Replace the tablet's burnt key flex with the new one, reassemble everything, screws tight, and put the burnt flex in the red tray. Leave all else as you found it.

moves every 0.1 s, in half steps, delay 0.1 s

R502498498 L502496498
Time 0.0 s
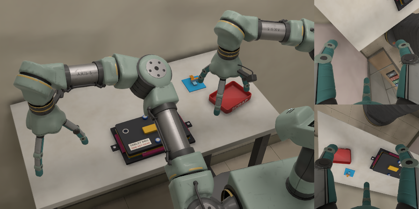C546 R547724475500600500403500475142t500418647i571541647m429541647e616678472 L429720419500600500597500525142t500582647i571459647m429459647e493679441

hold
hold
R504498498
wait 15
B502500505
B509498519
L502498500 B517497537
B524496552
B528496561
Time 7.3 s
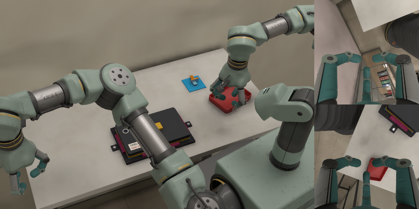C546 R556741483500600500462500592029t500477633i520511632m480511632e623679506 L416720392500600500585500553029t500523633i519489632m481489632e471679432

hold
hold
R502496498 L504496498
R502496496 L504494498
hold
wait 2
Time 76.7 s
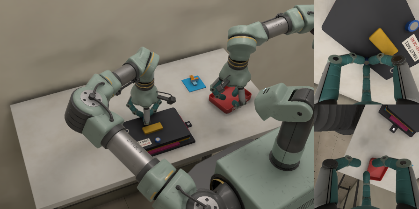C546 R557741483500600500462500592029t500477633i520511632m480511632e623679506 L488761482500600500527500404012t500514632i513494632m488492632e454690422

L502498498500378500500i491504494
L502498498500370500500t500494496i490504494m508507494
L502498498500370500500t500493496i489504493m510507493
L502498498500370500500t500492495i488505492m510508492
L500498498500368500500
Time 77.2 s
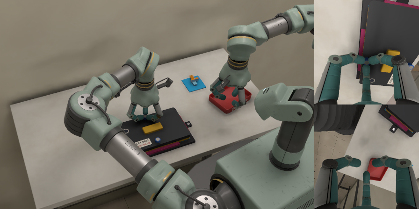C546 R557741483500600500462500592029t500477633i520511632m480511632e623679506 L488761482500600500595500470012t500514632i512494632m488492632e453693422

L500498498500368500500
L500498498500368500500
L502498498500368500500
L502498498500368500500
L502498498500370500500e496528504
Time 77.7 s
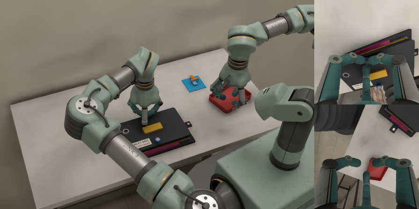C546 R557741483500600500462500592029t500477633i520511632m480511632e623679506 L488761482500600500567500574012t500514632i512494632m488492632e452697422

L502498498500370500500
L502498498500368500500
L502498498500368500500
L502498498500368500500
L502498498500370500500
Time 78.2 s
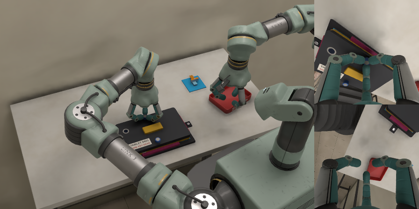C546 R557741483500600500462500592029t500477633i520511632m480511632e623679506 L488761482500600500470500595012t500514632i512494632m488492632e451702422

L502498498500370500500
L502498498498370500500i488504491m509509492
L502498498498368500500
L502498498500368500500e503534508
L502498498500368500500
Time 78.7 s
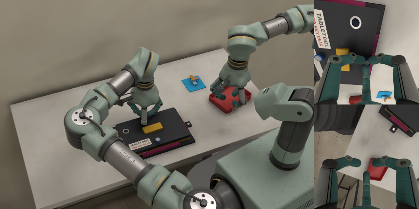C546 R557741483500600500462500592029t500477633i520511632m480511632e623679506 L488761482500600500405500533012t500514632i512494632m488492632e451708423

L502498498500368500500
L502498498500368500500
L502498498500370500500
L502498498500370500500
L500498498500370500500
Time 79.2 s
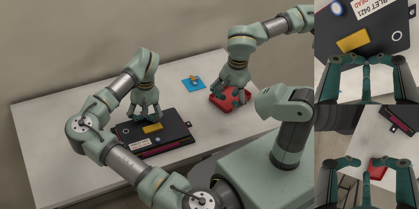C546 R557741483500600500462500592029t500477633i520511632m480511632e623679506 L488761482500600500424500435012t500514632i512494632m488493632e451715424

L500498498500368500500
L500498498500374500500e511538511
L500498498500386500500
L500498498500400500500i488504492m509510492e517554513
L500498498500430500500
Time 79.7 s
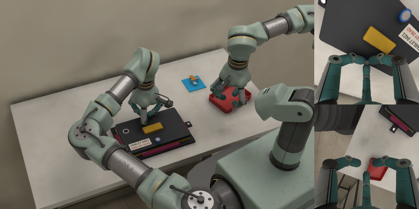C546 R557741483500600500462500592029t500477633i520511632m480511632e623679505 L488761482500600500508500400012t500514632i512494632m488493632e453723426

L502498498500464500500
hold
hold
hold
hold
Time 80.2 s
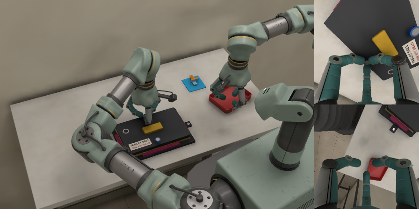C546 R557741483500600500462500592029t500477633i520511632m480511632e623679506 L489761482500600500524500403012t500514632i511493631m487493632e454726426

hold
L498500498
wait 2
Lt500495497i494503496m507506495
Lt500499499i499501499m501501499
Lt500501500i501499500m499499500
Lt500503500i502498500m498499500
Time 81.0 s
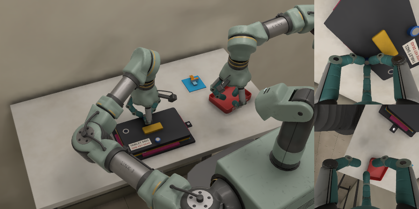C546 R557741483500600500462500592029t500477633i520511632m480511632e623679506 L488761482500600500523500403013t500515632i512493631m486493632e454726426

Lt500504500i503498500m497498500
Lt500506500i506497500m494497500
Lt500506500i507496501m495497500
Li505497501m497497500
hold
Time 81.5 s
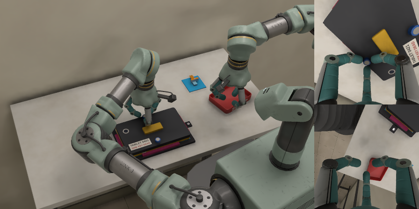C546 R557741483500600500462500592029t500477633i520511632m480511632e623679506 L488761482500600500523500403028t500522632i519489632m481490632e454726426

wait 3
L500496496
L502492496500506500500
L502486498500514500500
L500482498500522500500
L500480498502524500500
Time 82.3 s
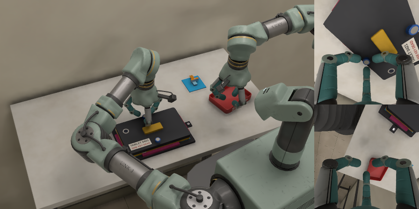C546 R557741483500600500462500592029t500477633i520511632m480511632e623679506 L488760482500600500518500402030t500523632i520488632m480489632e454724426

L500482498502522500500
L500486498500532500500
L500490498500560500500e494464496
L500494498500588500500
L500496498500604500500
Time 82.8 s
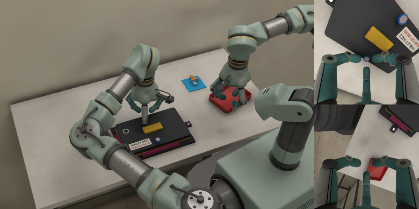C546 R557741483500600500462500592029t500477633i520511632m480511632e623679506 L488757482500600500478500402030t500523632i520488632m480489632e452718425

L502498496500608500500
L502498498500608500500
L499496490500596500500
L498490474500568500500
L499486454500540500500
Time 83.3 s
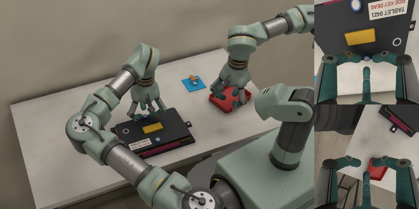C546 R557741483500600500462500592029t500477633i520511632m480511632e623679506 L488757482500600500419500442030t500523632i520488632m480489632e451712423

L498480436500526500500
L497480432500522500500
L498482442500520500500
L499488460500514498500
L501492478
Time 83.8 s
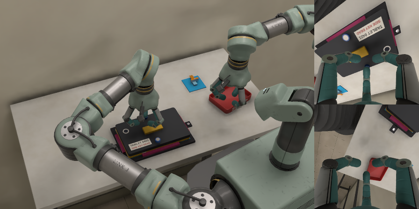C546 R557741483500600500462500592029t500477633i520511632m480511632e623679506 L488754469500600501408500460030t500523632i520488632m480489632e445710415

hold
L500498498498500500500
hold
hold
Lt500502502i502499502m498499502
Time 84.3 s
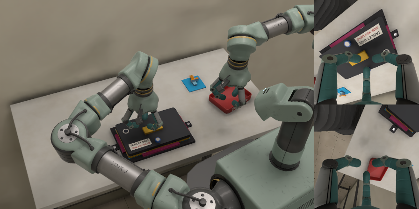C546 R557741483500600500462500592029t500477633i520511632m480511632e623679506 L488753468500600500408500462030t500523632i520488632m480489632e444710414

Lt500518509i516491510m484491510
Lt500549511i543475512m457475512
Lt500571498i563464500m437464500
Lt500563486i555468488m445468488
Lt500538483i536480482m464479482
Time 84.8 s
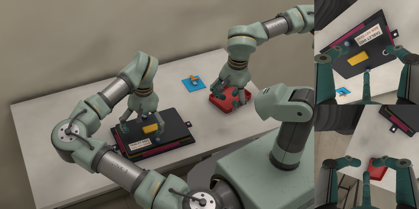C546 R557741483500600500462500592029t500477633i520511632m480511632e623679506 L488753468500600500408500462142t500584641i571459644m429459644e444710414

Li516491488
hold
hold
L502516498t500493506i493504505m507504505
L502534496t500488510i488507509m511507509
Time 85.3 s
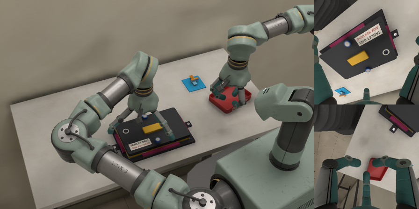C546 R557741483500600500462500592029t500477633i520511632m480511632e623679506 L488754468500600500408500462142t500607628i593446630m406446630e444710414

L502542496t500488509m511507508
L502538496t500494504i497502502m503502502
L502528498t500496503i497501502m503501502
L502520498t500498501i494504504m507504504
Lt500487506i478513511m523513511
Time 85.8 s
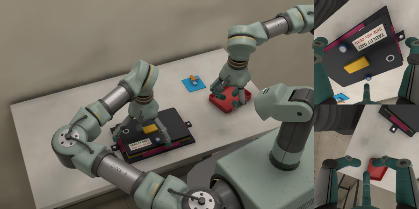C546 R557741483500600500462500592029t500477633i520511632m480511632e623679506 L488762467500600500408500462142t500596638i583452638m416451637e444716414

L500502498t500497501i494503503m506504503
Lt500488505i483509506m516509506
Lt500506498i510493494m490493495
L502498498t500507497i513492493m488492494
Lt500509496i514491492m487491492
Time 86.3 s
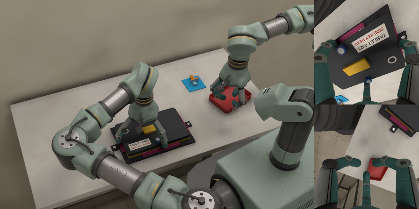C546 R557741483500600500462500592029t500477633i520511632m480511632e623679506 L488763467500600500408500462142t500589641i576457642m424456642e444716414

Li504497497m496498497
Li499501500m501501500
hold
Lt500492505i496503503m504503503
Lt500488508i490505508m510506508
Lt500489507i491505507
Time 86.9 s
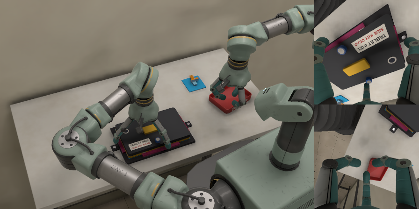C546 R557741483500600500462500592029t500477633i520511632m480511632e623679506 L488763467500600500408500462142t500591641i581453639m419453639e444716414

Lt500491504i490506506m510506506
Lt500497500i496502501m504502501
Lt500499500i493504503m507504503
Lt500493502i486508505m515508505
Lt500488504i480511507m520511507
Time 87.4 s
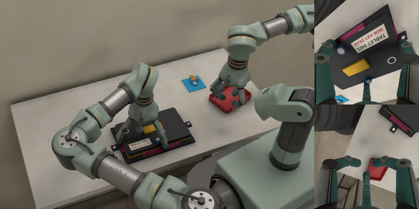C546 R557741483500600500462500592029t500477633i520511632m480511632e623679506 L488763467500600500408500462142t500583645i572460646m428460645e444716414

Li481510506
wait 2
L500496498t500488503i482509505
L500492498
L500488498
L502488498
L502490498
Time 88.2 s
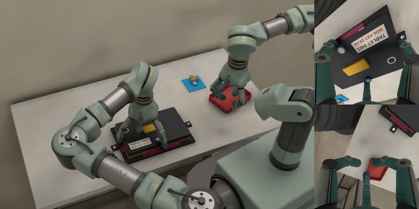C546 R557741483500600500462500592029t500477633i520511632m480511632e623679506 L488762467500600500408500462142t500582645i571460646m428460645e444715414

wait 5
L502496498
hold
hold
Rt500492500i507505500m493505500 L502484498
Rt500491500 L498474498
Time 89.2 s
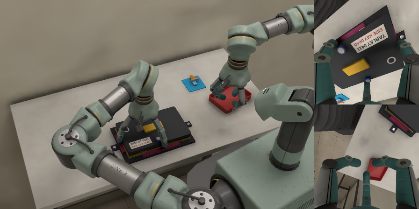C546 R557741483500600500462500592037t500473633i523513633m477513633e623679506 L488760467500600500408500462142t500582645i571460646m428460646e444715414

Ri506504500m494504500 L485462493
L467460486
L436470474
L408484466i482507505m518509505
L389496459
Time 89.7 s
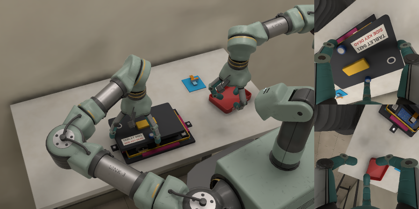C546 R557741483500600500462500592047t500468633i527516633m473516633e623679506 L475754463500600500408500462142t500582645i571460646m428460645e440710406

R496498496 L383498458
R477500487 L383500458
R452502475 L385500458t500488504i483508505
R423502463 L385498458
R403504454 L385498458
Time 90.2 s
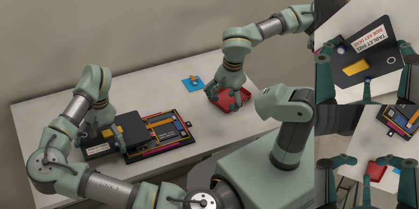C546 R549741480500600500462500592047t500468633i527516633m473516633e614678506 L451755454501600500408500462142t500582646i571460646m428460645e433708387

R392504447 L385500458
R388506445 L389506459
R388506445 L414528468
R390504447 L442548478
R390504447 L475554488
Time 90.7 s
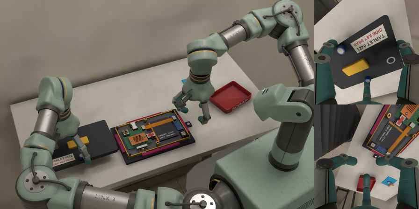C546 R523743467501600500462500592047t500468633i527516633m473516633e585678500 L428760446501600500408501462142t500581646i571460646m428460645e431710377

R390504449 L492542495
R390506447 L502528500m518507505
R392506447 L504518500
R398516451 L504510500
R411528456
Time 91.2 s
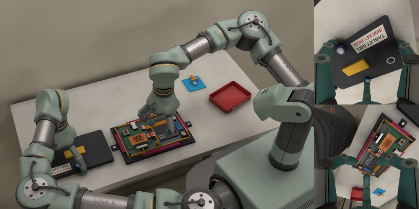C546 R495746455501600500462500592047t500468633i527516633m473516633e560680487 L426768446500600500408500462142t500581646i571460646m428460645e430714376

R436546468
R461558481
R481558491
R496548496
R502528498
